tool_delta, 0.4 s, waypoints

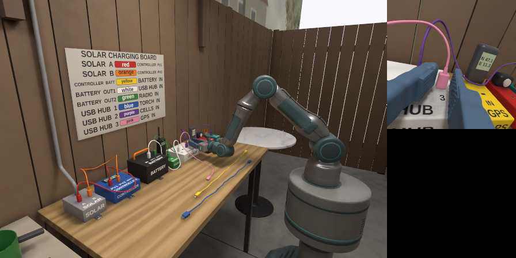R 3 437 1284, -67 5 74, 74 -2 67, 22. Base. Camera 513, 0 27 96, 100 0 0

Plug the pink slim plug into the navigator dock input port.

R548494449511487501500 B500500500
